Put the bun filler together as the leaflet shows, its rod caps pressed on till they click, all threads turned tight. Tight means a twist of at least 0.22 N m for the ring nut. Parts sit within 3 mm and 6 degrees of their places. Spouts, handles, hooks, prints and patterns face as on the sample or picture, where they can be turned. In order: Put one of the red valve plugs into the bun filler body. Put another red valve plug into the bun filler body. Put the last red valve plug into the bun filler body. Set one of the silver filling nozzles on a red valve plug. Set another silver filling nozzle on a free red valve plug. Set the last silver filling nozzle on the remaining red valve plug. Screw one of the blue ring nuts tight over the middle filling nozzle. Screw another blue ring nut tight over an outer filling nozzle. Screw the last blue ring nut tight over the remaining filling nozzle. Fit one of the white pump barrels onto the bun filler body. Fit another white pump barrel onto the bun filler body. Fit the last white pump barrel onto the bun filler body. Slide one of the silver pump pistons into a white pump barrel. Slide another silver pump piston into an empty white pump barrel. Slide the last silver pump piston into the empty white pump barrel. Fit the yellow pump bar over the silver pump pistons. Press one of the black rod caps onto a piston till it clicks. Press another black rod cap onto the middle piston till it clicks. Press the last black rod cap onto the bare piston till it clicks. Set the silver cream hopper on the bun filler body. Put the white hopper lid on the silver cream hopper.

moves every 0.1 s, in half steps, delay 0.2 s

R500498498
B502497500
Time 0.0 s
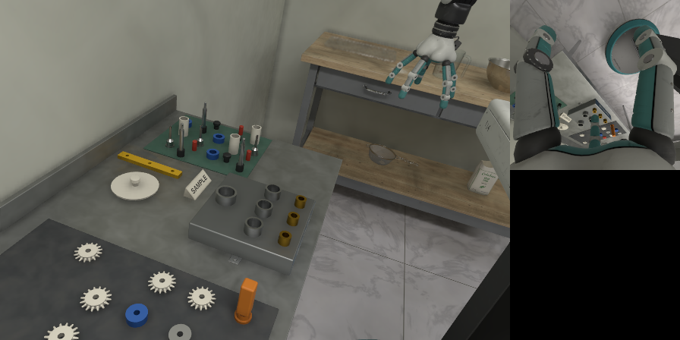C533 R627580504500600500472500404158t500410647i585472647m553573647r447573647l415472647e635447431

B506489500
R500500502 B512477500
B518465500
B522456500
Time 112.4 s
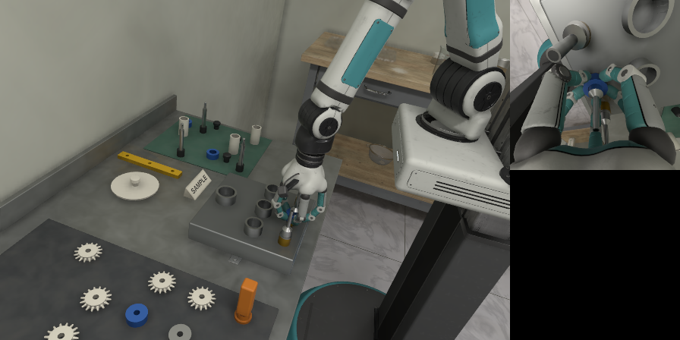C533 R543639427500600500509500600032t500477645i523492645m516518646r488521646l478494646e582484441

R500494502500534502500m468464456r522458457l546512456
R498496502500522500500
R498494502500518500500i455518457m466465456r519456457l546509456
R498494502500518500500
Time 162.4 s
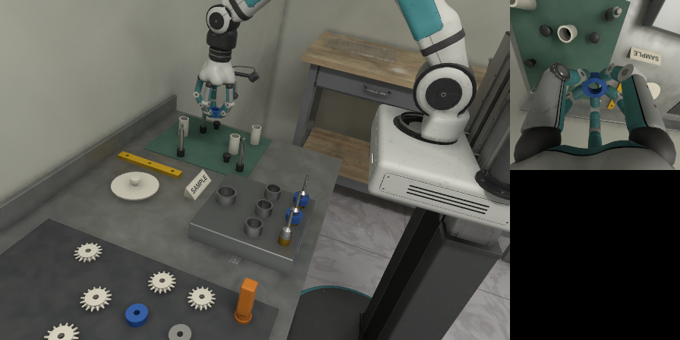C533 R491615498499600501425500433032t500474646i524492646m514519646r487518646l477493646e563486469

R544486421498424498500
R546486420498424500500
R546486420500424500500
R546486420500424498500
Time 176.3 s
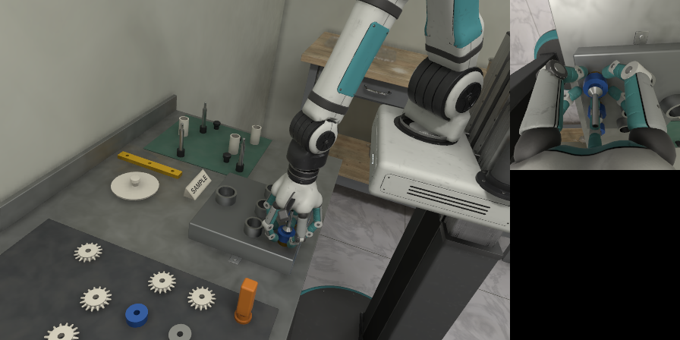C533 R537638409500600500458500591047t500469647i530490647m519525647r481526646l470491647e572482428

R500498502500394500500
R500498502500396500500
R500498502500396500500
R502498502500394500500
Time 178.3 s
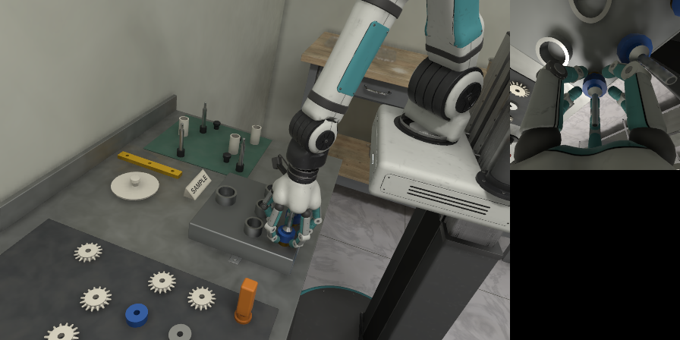C533 R537638409500600500594500466047t500469647i530490647m519525647r481526646l470491647e572482428

R502498502500428500500t500505500
R502498500500458500500t500505500i495501500m496496500r503496500l505502500
R502500502500490500500t500505500i495501500m496496500r503496500l505502500
R502500502500526500500t500501500i499500500m497496500r503496500l503501500
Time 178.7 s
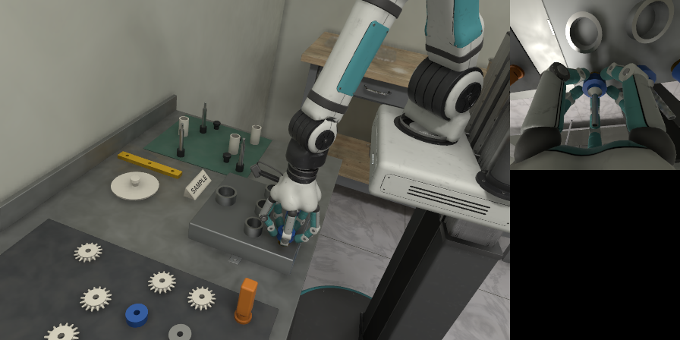C533 R536638409500600500598500518037t500474647i525492647m516521647r484522647l475492647e572482428

R502500502500556500500t500507496i489503495m494491495r506491495l511504495
R502500502500582500500t500515491i479507488m487482487r512482488l522507487
R500500502498600500500t500519490i475509485m484480484r514479485l526508484
R500498502498606500500t500516492i479507488m486483488r512482488l522507487
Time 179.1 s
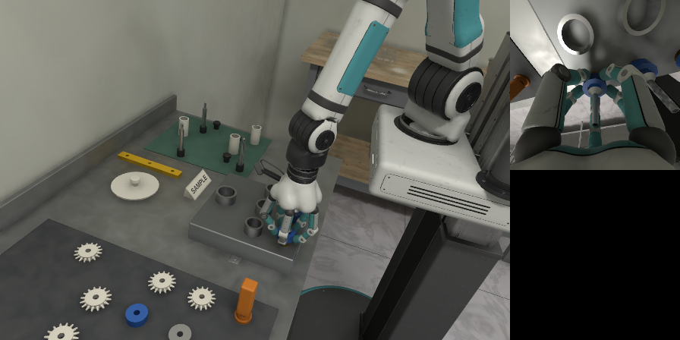C533 R537638409500600500598500482034t500475646i524492646m515519647r486521646l476492647e572482428

R502498502500606500500t500517491i476507486m485481486r513480487l524508486
R502498502500606500500t500519490i474508484m484478484r515478485l526509484
R500498502500606500500t500520489i473508483m483477483r515477483l528509482
R500498502500606500500
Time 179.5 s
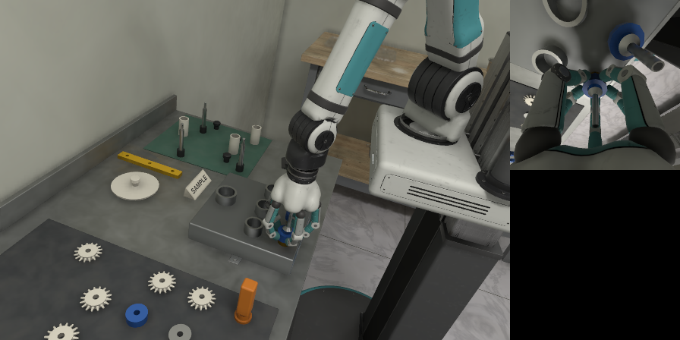C533 R537638409500600500548500412033t500476646i523493646m515519646r486520646l477492646e572482428

R502498502500606500500
R502498502500606500500
R500498502500606500500
R500498502500606500500
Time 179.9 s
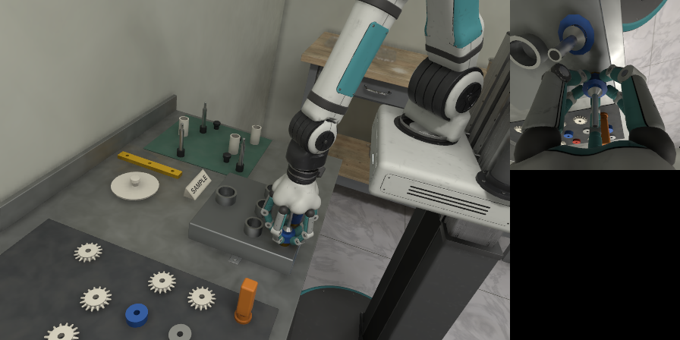C533 R537638409500600500472500404033t500476646i523493646m515519646r486520646l477492646e572482428

R502496502500606500500
R502498502500606500500
R502498502500606500500
R502496502500606500500
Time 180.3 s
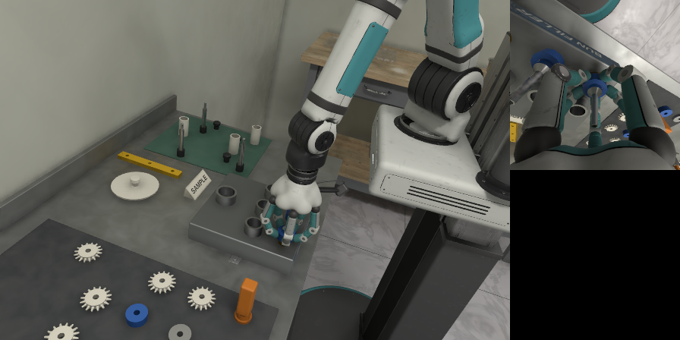C533 R537639409500600500412500452033t500476646i523493646m515519646r486520646l477492646e572482428

R502498502500606500500
R502498502500604502500r514476484
R502496502500604502500
R502498502498606500500
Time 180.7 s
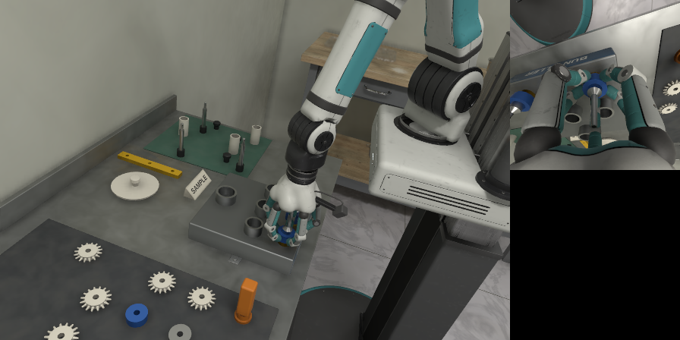C533 R537639409500600500404500528033t500476646i523493646m515519646r486520646l477492646e572482428

R502498502498606500500
R502496502500606500500
R502498502500606500500
R502498502500606500500
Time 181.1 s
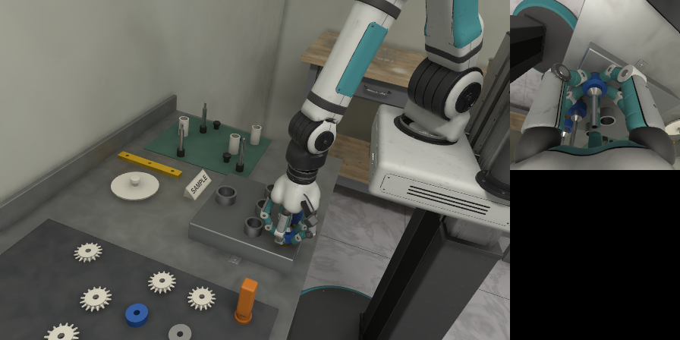C533 R536639409500600500444500583033t500476646i523493646m514519646r486520646l477492646e572482428

R502496502500606500500
R502498502500606500500
R502498502500604500500t500515493i478506489m486483488r511481489l521507488
R502496502500590500500t500505498i492502497m495494497r504493497l508503497
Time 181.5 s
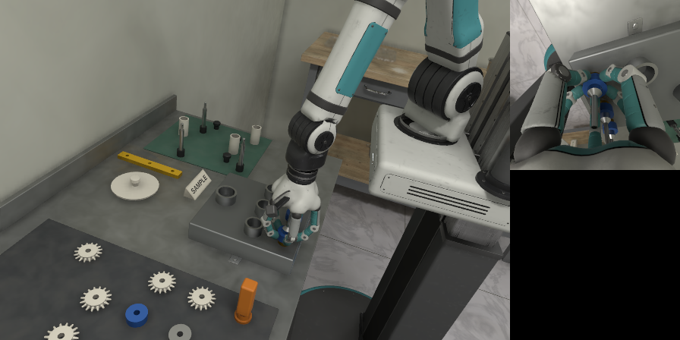C533 R537639409500600500528500596033t500476646i523493646m514519646r486520646l477492646e571482428

R502498502500572500500t500499500i501500500m501500500r500501500l500500501
R502498502500542500500l499500500
Rt500500499m500500499r500500499
Rt500500499i500500499m500501499r499500499l500500499
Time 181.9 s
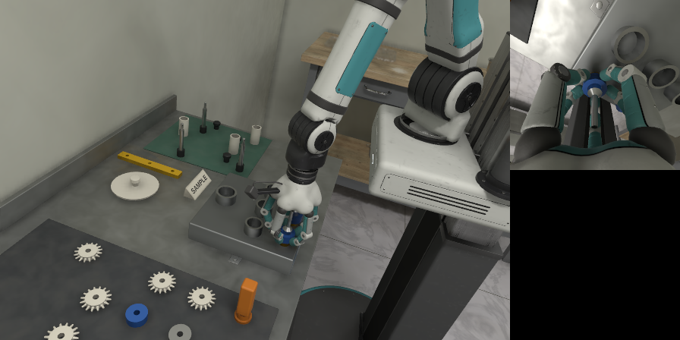C533 R537638409500600500566500576037t500473646i525492647m516520647r485522646l475492647e572482428

Rt500498499i502500499m501502499r498502499l498499499
Rt500496500i504499500m502504500r497503500l496498499
Rm501503500r498502500
Rm501503500l497499500
Rm501502500
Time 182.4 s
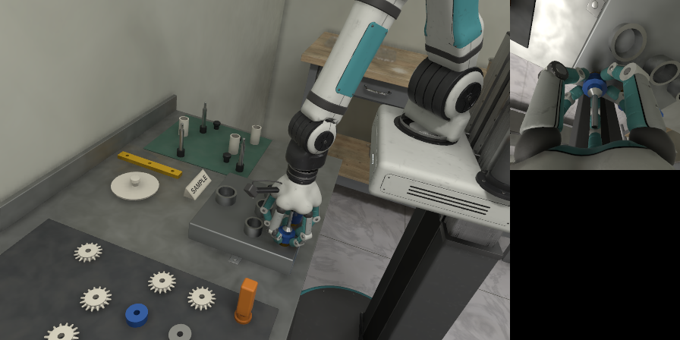C533 R537639409500600500566500575044t500470646i528491646m518523646r483524646l472490646e571482428

R500498502500496500500r499501501
R500498502500472500500
R502498502500444500500
R502498502500418502500i501499500
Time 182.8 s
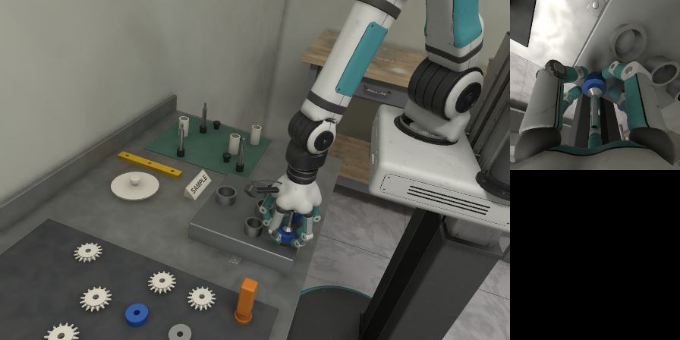C533 R536639409500600500554500584046t500469646i529491646m519525646r482525647l471490646e571482428

R502498502500402500500
R502500502500396500500
R500500500500396500500
R502498502500396500500
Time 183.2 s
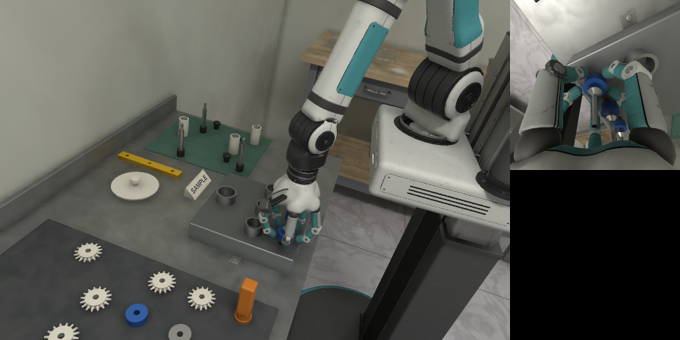C533 R537639409500600500486500599046t500469646i530490646m519525646r482526647l471490646e572482428

R502498502500394500500
R502498502500394500500
R500498502500394500500
R500498502500394500500
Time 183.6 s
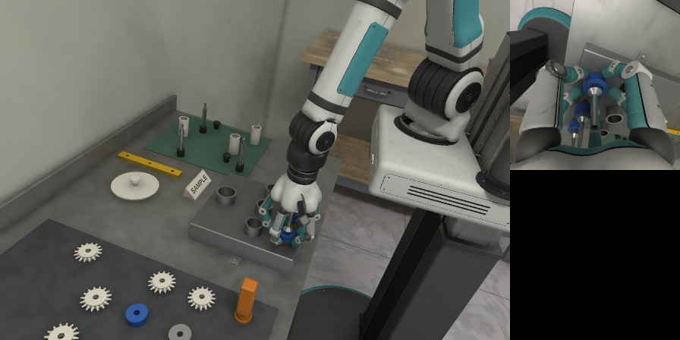C533 R537639409500600500420499560046t500469646i530490646m519525646r482526647l471490646e572482428

R500498502500394500500
R502498502500394500500
R502500502500396500500
R502500500500396500500
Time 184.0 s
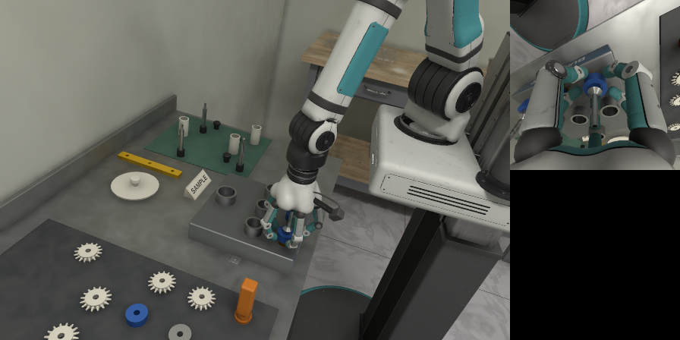C533 R537638409499600500400499495046t500469646i530490646m519525646r482526647l471490646e572482428

R500498500500394500500
R500498502500394500500
R502498502500394500500
R502498502500394500500
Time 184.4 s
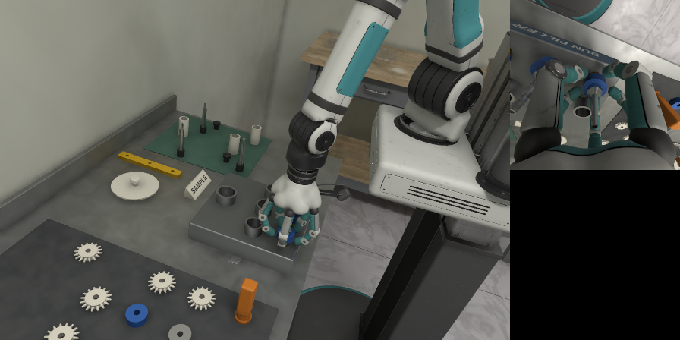C533 R536639409500600500433500426046t500469646i530490646m519525646r482526647l471490646e572482428

R502498502500394500500
R502498502500394500500t500499501
R502500502500396500500
R500500502500396500500
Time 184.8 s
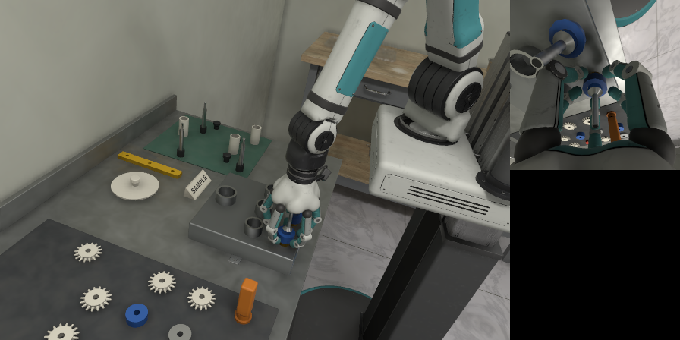C533 R537638409500600500514500401047t500469647i530490646m519525646r482526647l471490646e572482428

R500498502500394500500
R502498502500394502500
R502498502500394502500
R502498502500394500500
